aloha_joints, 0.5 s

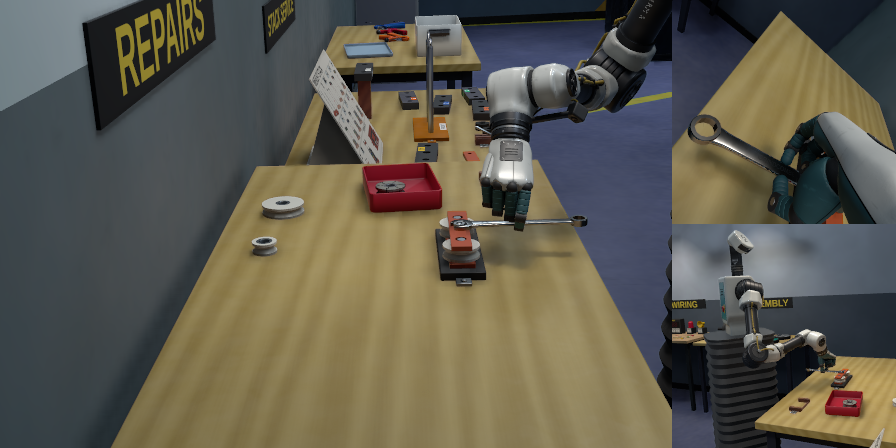R joints -16 33 124 44 -66 -23, 351 -269 44, 5 -1 -100, 78 63 3, 5, tips 17 31 108, 20 56 107, 6 45 62, -10 43 56, -22 42 51. Torso joints 441. Base. Camera 1422 558 534, -61 -72 -33, -75 66 -4
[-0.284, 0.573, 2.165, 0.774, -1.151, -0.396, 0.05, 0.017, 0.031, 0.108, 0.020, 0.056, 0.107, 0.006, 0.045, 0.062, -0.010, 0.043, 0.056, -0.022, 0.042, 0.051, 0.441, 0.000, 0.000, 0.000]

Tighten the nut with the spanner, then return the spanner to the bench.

[-0.234, 0.410, 2.160, 0.577, -1.219, -0.300, 0.00, 0.018, 0.043, 0.101, 0.020, 0.049, 0.103, 0.006, 0.045, 0.062, -0.010, 0.044, 0.056, -0.021, 0.041, 0.051, 0.441, 0.000, 0.000, 0.000]
